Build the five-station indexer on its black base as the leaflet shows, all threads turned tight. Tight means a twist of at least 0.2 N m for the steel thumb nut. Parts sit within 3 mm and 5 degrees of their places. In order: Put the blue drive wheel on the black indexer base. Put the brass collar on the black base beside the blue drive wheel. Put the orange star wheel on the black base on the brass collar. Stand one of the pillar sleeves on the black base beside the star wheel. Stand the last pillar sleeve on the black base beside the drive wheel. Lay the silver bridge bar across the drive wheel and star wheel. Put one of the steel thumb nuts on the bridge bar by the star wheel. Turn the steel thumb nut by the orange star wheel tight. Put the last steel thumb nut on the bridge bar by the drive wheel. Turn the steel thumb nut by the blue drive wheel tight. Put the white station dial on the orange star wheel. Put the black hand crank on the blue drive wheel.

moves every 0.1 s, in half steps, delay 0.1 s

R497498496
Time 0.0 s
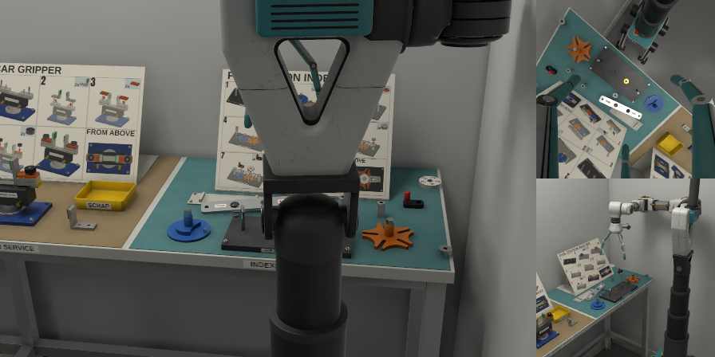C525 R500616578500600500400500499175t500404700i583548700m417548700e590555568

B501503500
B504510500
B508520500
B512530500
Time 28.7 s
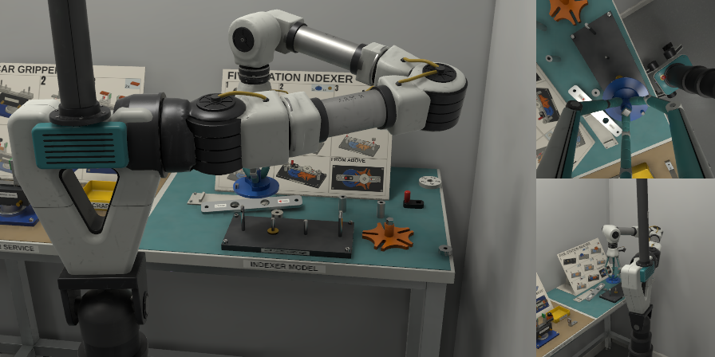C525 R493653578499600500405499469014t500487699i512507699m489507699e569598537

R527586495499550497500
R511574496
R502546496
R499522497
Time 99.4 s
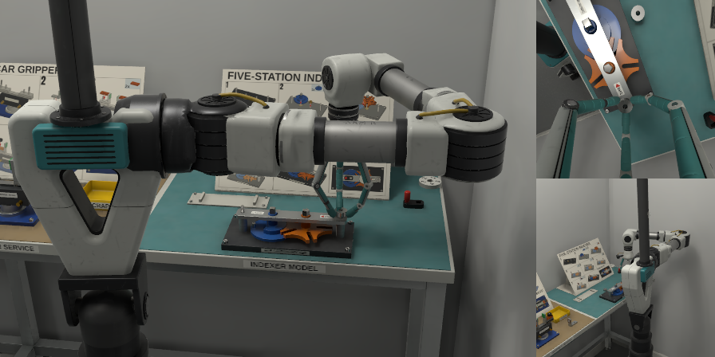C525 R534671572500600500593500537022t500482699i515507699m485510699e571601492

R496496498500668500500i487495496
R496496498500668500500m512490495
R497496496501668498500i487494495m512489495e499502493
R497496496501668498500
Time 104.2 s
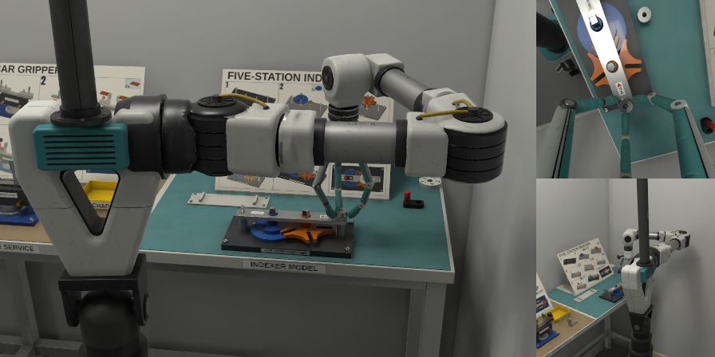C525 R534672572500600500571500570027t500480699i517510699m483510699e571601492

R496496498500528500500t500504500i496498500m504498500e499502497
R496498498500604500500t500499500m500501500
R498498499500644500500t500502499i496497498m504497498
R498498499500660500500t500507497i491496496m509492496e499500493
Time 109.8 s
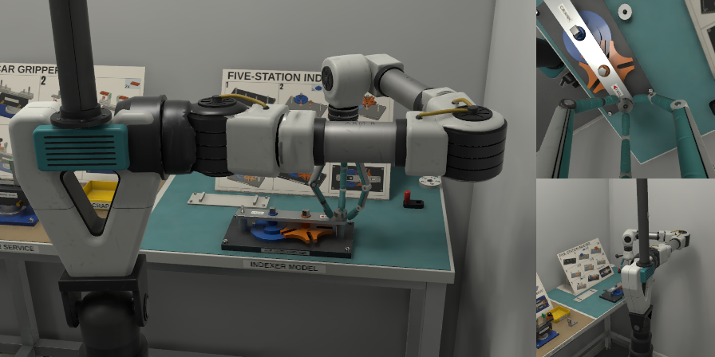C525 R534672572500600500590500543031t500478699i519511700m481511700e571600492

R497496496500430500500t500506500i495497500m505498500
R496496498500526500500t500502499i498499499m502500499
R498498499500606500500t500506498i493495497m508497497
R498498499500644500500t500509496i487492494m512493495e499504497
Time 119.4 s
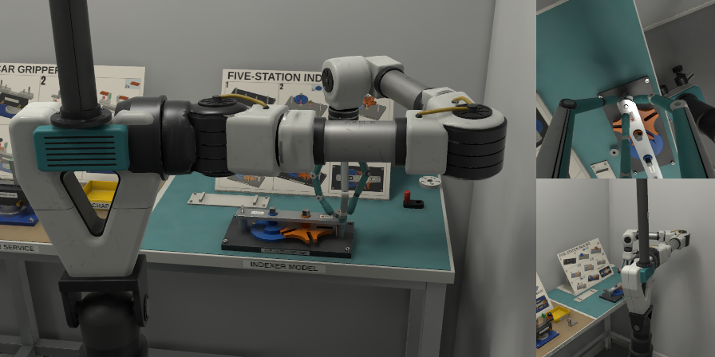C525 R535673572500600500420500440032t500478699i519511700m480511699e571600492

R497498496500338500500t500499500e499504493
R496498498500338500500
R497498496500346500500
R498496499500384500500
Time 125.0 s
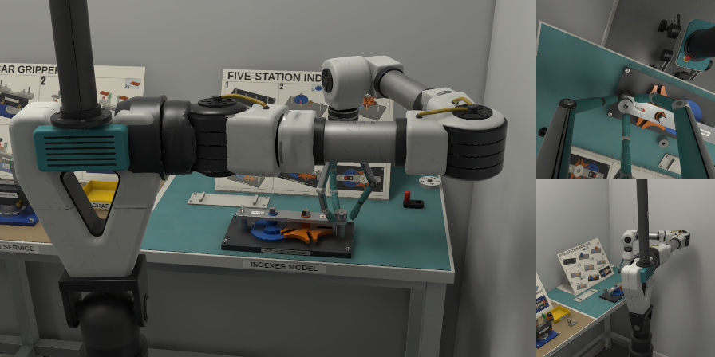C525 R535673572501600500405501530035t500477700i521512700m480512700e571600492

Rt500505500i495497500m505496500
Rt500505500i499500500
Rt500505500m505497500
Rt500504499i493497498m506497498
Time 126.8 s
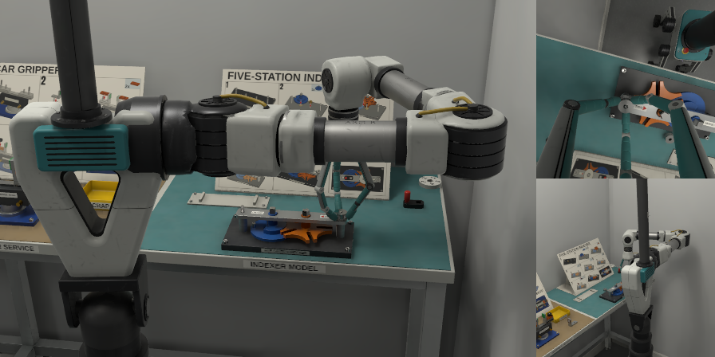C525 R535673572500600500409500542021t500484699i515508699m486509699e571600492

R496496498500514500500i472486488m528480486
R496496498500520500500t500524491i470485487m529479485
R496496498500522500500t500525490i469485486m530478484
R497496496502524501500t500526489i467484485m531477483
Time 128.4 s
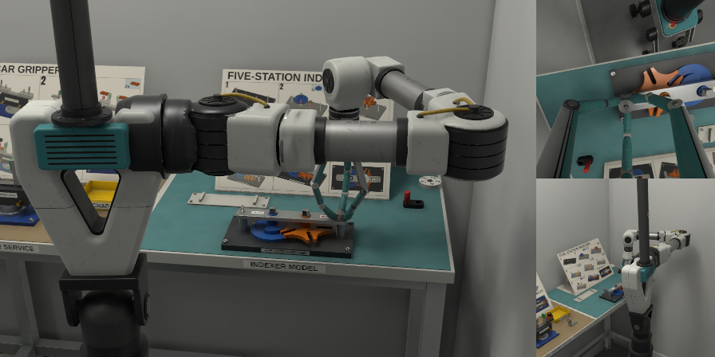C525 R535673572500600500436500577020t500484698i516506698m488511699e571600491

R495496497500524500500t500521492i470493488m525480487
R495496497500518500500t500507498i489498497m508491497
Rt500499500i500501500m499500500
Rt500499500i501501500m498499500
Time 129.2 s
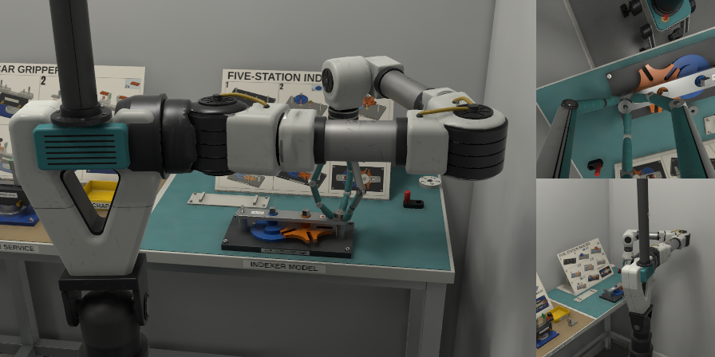C525 R534673572500600500446500584027t500481699i519507699m485513700e571600491

Ri502504501m494501500
Rt500498501m498499500
hold
Ri500501500m500499500
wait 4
R498496499
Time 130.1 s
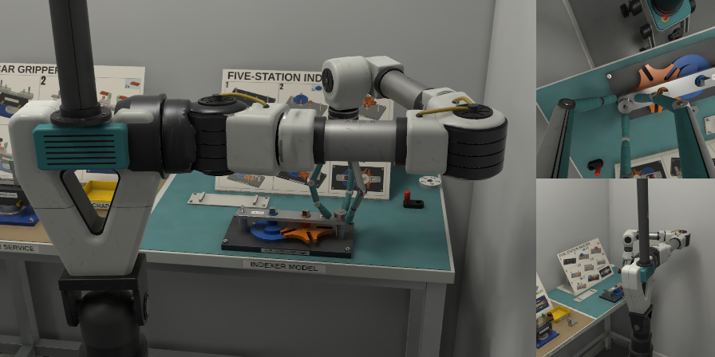C525 R534673572500600500446500584037t500475700i522512700m479512699e571600491

R498484499
R498466499
R496442500500498500500t500503499i497499499m502499499
R493424501500492500500t500507498i492495498m508496498
R480430513500464500500t500502500i498499500m502499500e505506525
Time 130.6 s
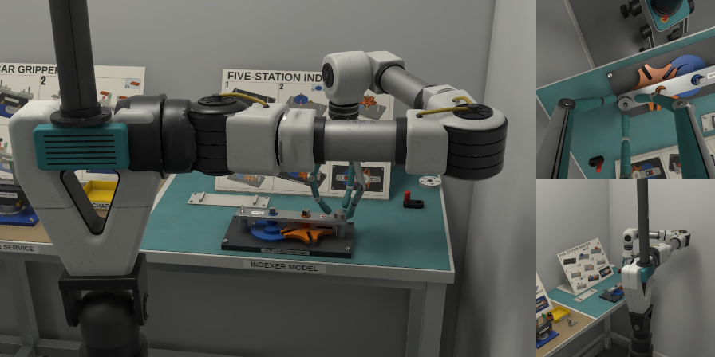C525 R534669572500600500446500584036t500476699i521512699m479512699e571599491

R461458530500424500500t500505499i494497499m506497499e509510554
R444490546500384500500t500497501i504503501m496502501e510512579
R431514558501360498500m497502501
R425528561501348498500t500496501
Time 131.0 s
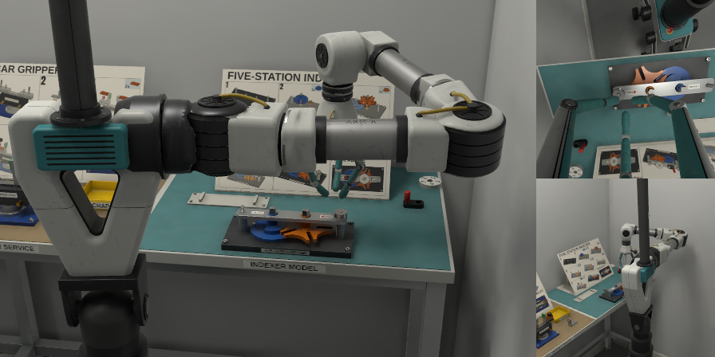C525 R530661576500600500423500564024t500481698i516509698m484509698e572601499

R423536560501342498500
R423542560500340500500
R422546562500340500500
R422548562500340500500
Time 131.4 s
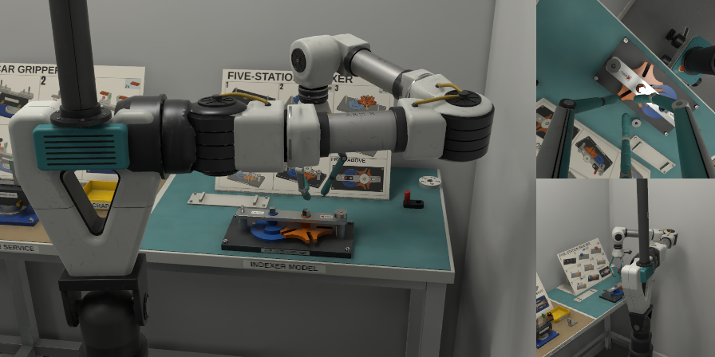C525 R519666585500600500401500487033t500477699i520512699m480512699e573602516

R422550562500340500500
R427552558502350501500e479516592
R436552549502370501500
R453540537502402501500
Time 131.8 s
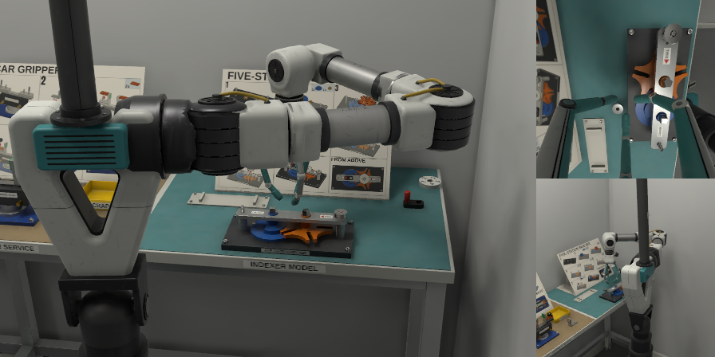C525 R506676596500600499452499412033t500477699i520512699m480512699e569606537

R470526521502440501500
hold
hold
hold
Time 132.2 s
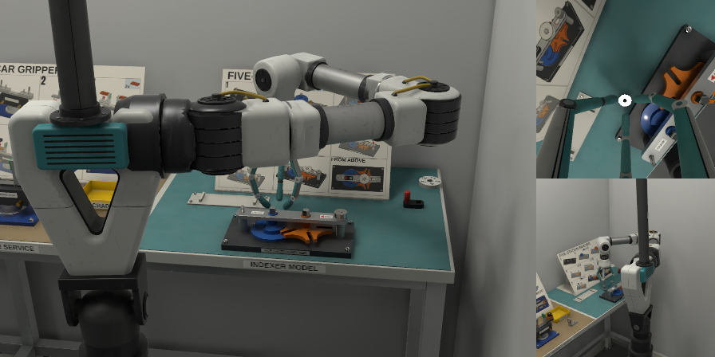C525 R502680600500600500483500401033t500477699i520512699m480512699e567607541

hold
hold
R499506497
R499518497
R499528497
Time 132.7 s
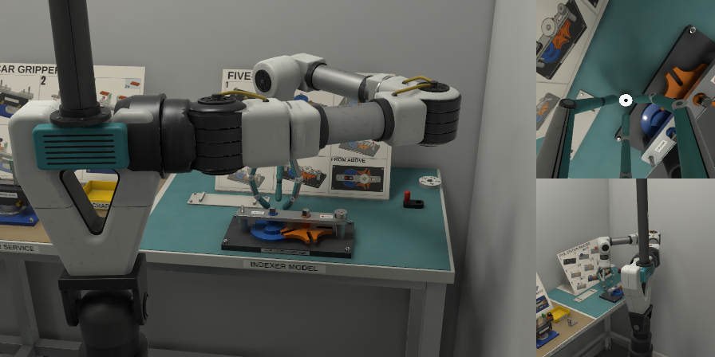C525 R501680600500600500484500401033t500477699i520512699m480512699e567607541

R499534497t500502500i498499500m502499500
R496528498t500505500i497498500m504497500
R496522498i497498500
Rt500505500i497498500m504498500
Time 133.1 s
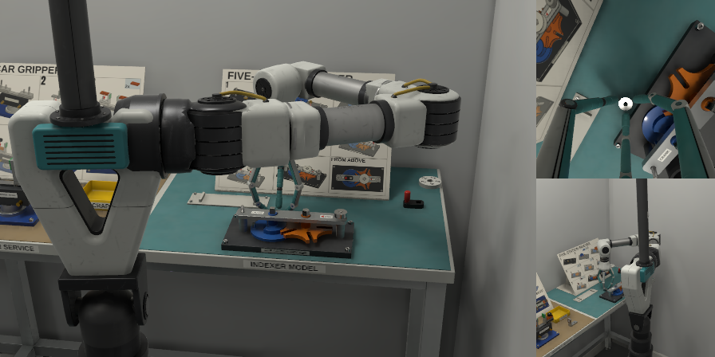C525 R502686600500600500484500401027t500480699i518511699m483510699e567608541

Rt500499500i497498500m504498500
Rt500499500i496498500m500501500
Rt500504499i497498499m503498499
Rt500509498i492495497m509495497
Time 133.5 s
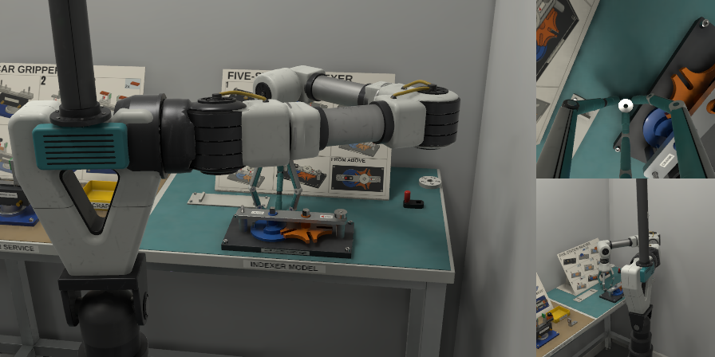C525 R502687600500600500484500401025t500480700i516509700m484509700e567608541

Rt500509497i491495496m510494496
hold
Rt500507498i491495497
R499494497
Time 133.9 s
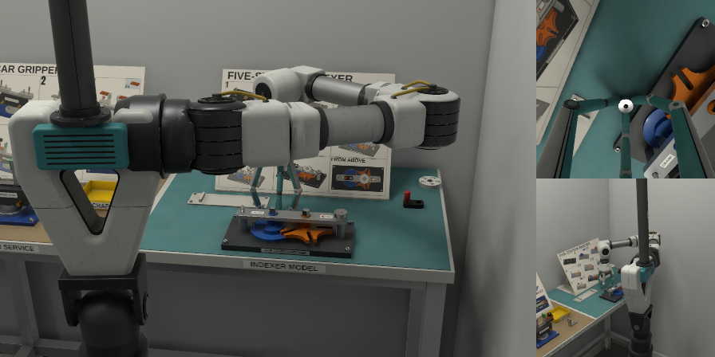C525 R502687600500600500484500401022t500483699i515509699m485509699e567608541

R499478497
R499456497
R496432498501496498500
R496418496501486498500
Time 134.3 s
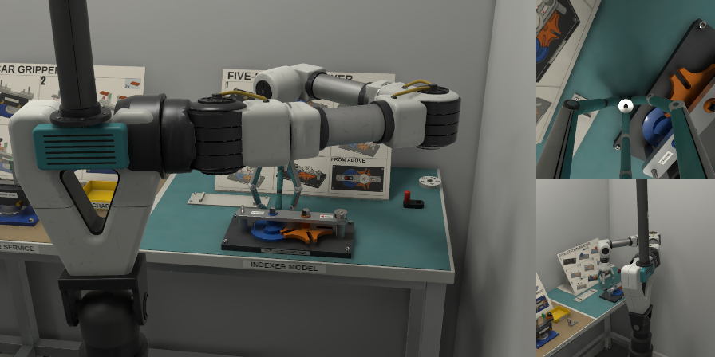C525 R502684600500600500484500401022t500483699i515509699m485509699e568607541

R487424489500448500500t500508498i490495497m510494497
R482440482500408500500
R477458475498374499500m511494497
R475470474499358497500i489493496m512493496e503490499
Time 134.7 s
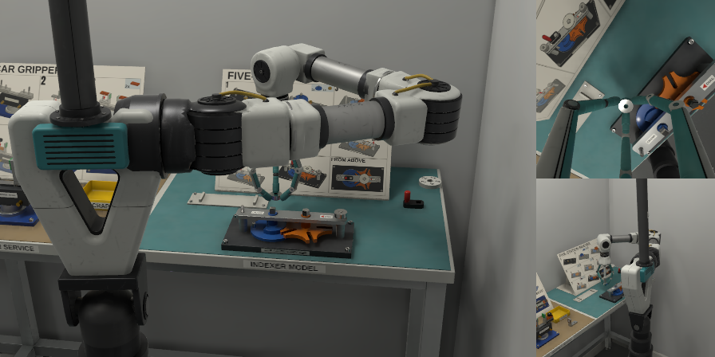C525 R500673599500600500513501401022t500483699i515510699m485509699e567606541

R473476473498352499500t500509497i487492495m513492495e503490499
R473480473500350500500t500510497m514492495
R474484471500348500500
R474486471500348500500
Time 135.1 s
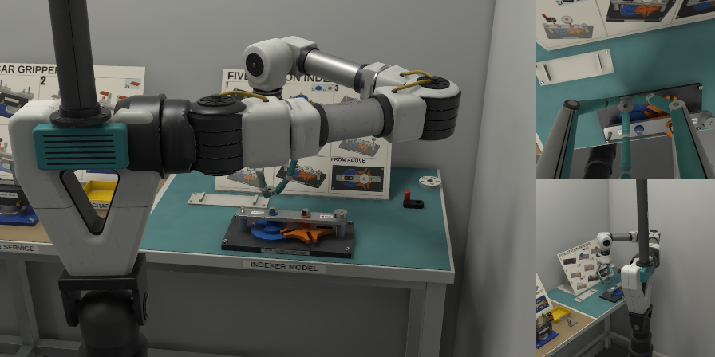C525 R497670595500600500579500439022t500483699i515509699m486509699e567604542

R474486471500348500500
R474486471498350499500
R473488473498350499500i486494496e502496501
R473488473500348500500e500494500
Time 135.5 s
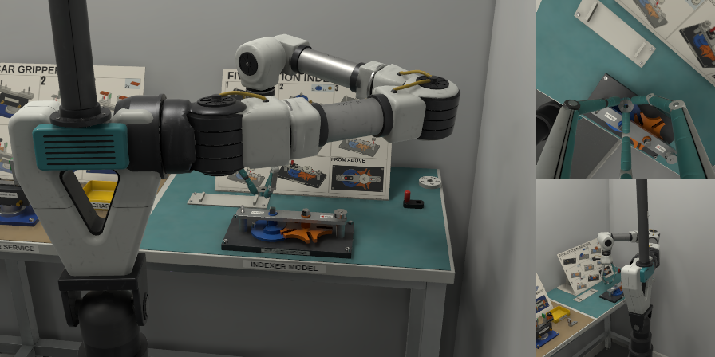C525 R493668591500600500599500515022t500483699i515509699m486509699e567605544

R473490473500348500500e500494500
R474490471500348500500
R474492471498348499500
R474492471498348499500
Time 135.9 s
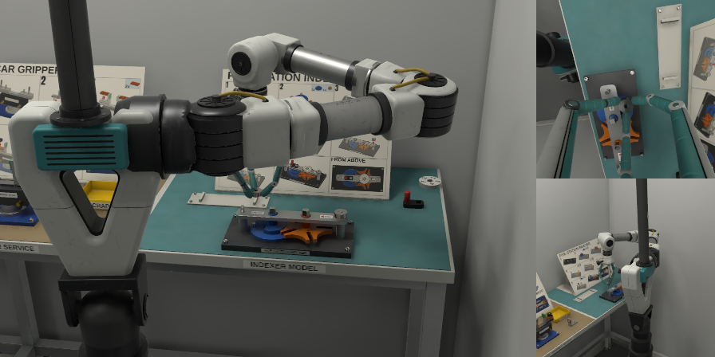C525 R489667587500600501558500582022t500484699i515510699m486509699e566604545

R473494473498348499500
R473496473500350500500
R473500473500356500500e498500504
R477504475500368500500e500498500
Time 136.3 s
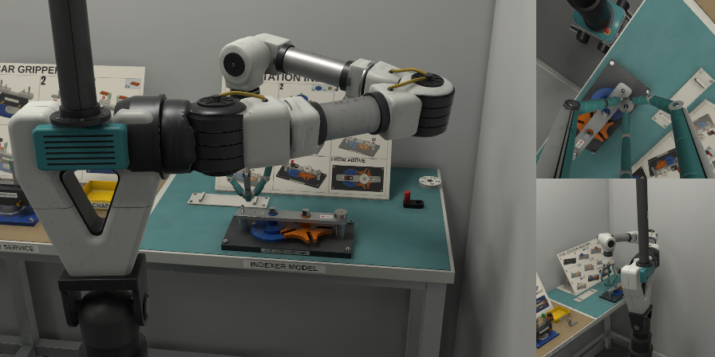C525 R486666583500600500491500600022t500484699i515510699m486509699e565605547

R482504482500404500500
hold
hold
hold
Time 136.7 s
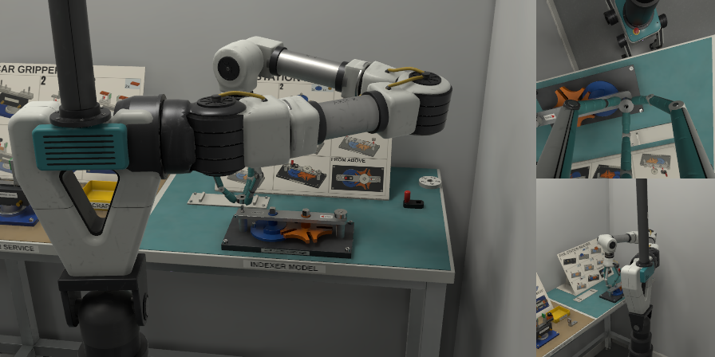C525 R483667580500600500438500578022t500484699i515510699m486509699e565604548

hold
hold
R499500497
R499504497
R499508497
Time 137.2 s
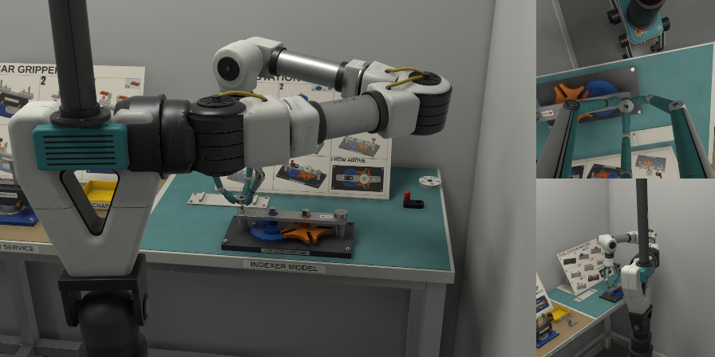C525 R483667580500600500435500576022t500484699i515510699m486509699e565604548

R497508496
R496510498
R496508498
hold
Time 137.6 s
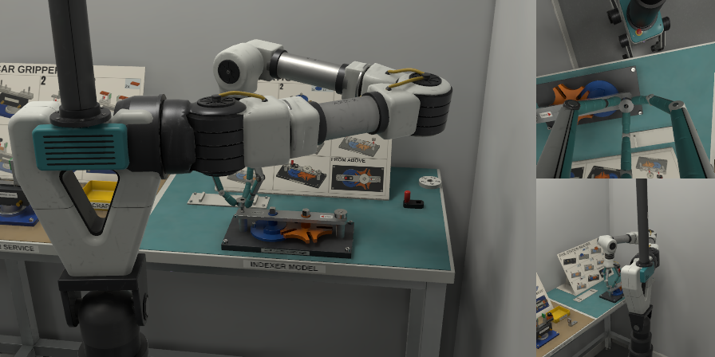C525 R483669580500600500435500576022t500484699i515510699m486509699e565605548

hold
hold
hold
R499504497
R499506497
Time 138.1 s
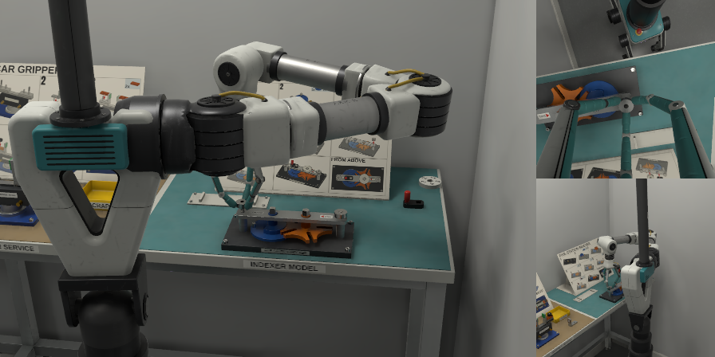C525 R483670580500600500435500576022t500484699i515510699m486509699e565605548

R499508497
R496506498500506500500
R496504498500548500500
R497502496500594500500
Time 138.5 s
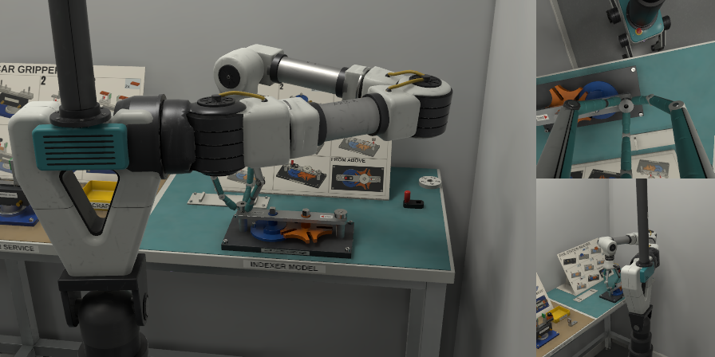C525 R483671580500600500440500580021t500484699i515510699m486510699e565606548

R497500496500634500500t501509497i485494495
R496500496500652500500
R495500497500660500500e504496493
R495500497500662500500
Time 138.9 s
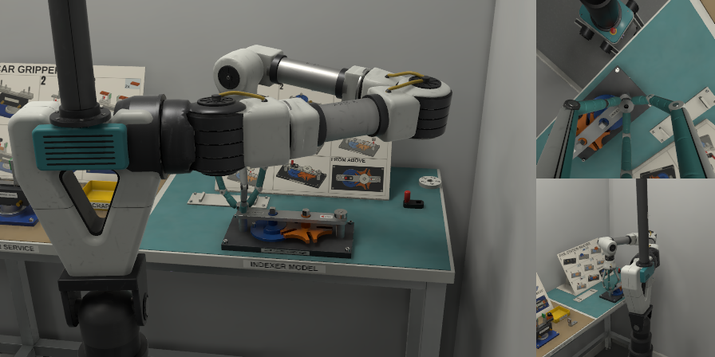C525 R483671580500600500498500600021t500484699i515510699m486510699e565606548

R496500498500664500500
R496500498500664500500
R496500498500664500500
R496500498500664500500t501508498i486495496e505498489
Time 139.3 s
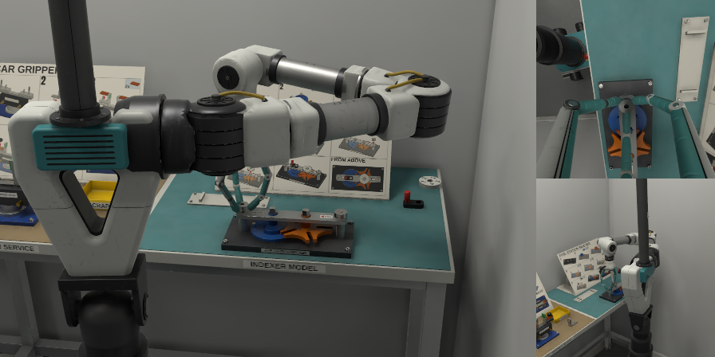C525 R483671580500600500582500558021t500484699i515510699m486510699e565606548

R496500498500664500500
R498500499500664500500
R498500499500666500500t501508498i485495495
R498500499500666500500
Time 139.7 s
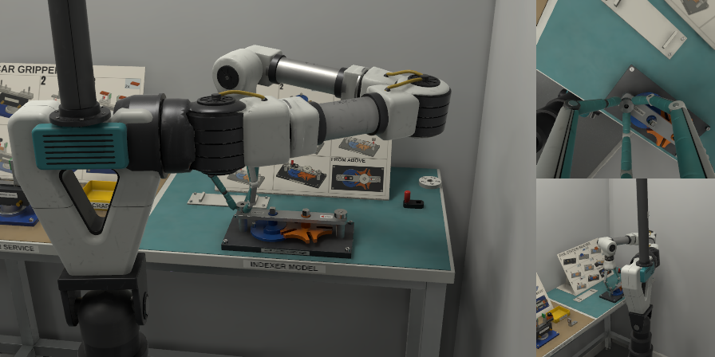C525 R483671580500600500597500475022t500484699i515510699m486510699e565606548

R498500499500666500500e503496490
R498500499500664500500
R498500499501664498500
R498500499500664500500
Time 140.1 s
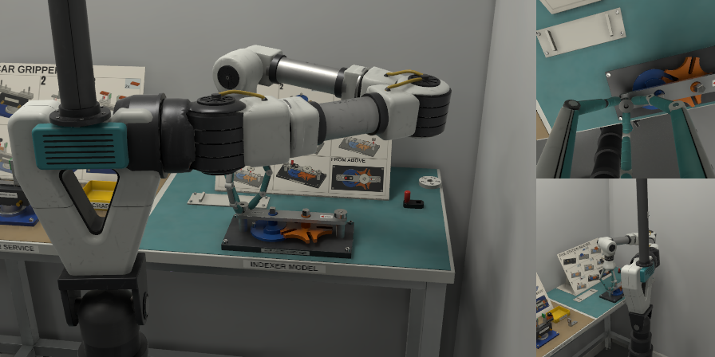C525 R483671580500600500543500410021t500484699i515510699m486510699e565606548

R498500499500664500500
R499500497500664500500e506496487
R499500497500664500500
R499500497500666500500
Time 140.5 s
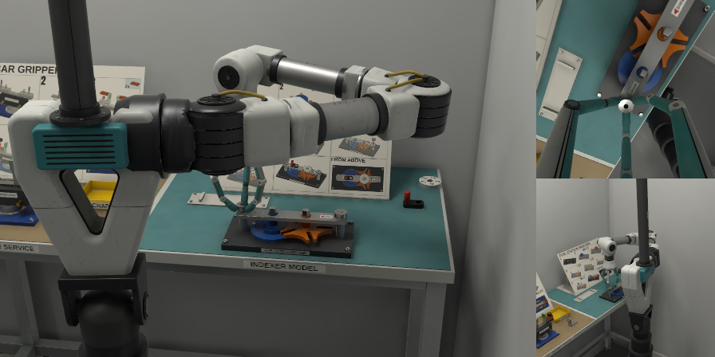C525 R483671580500600500469500405021t500483699i515510699m486510699e565606548

R499500497500666500500
R499500497500664500500
R499500497500664500500e504498488
R499500497500656500500
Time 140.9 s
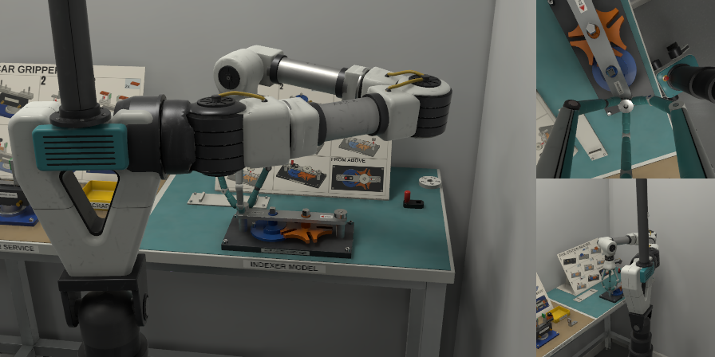C525 R483671580500600500407500463021t500484699i515510699m486510699e565606548

R499500497500616500500
R499500497500570500500
Rt501509497i485494495
hold
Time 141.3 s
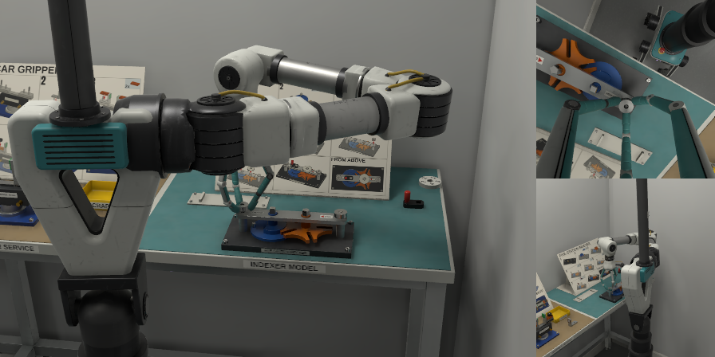C525 R483671580500600500403500523021t500484699i515510699m486510699e565605548

Rt501508497i486495495
hold
hold
R496498498500450500500t501506498i489496496m510493496
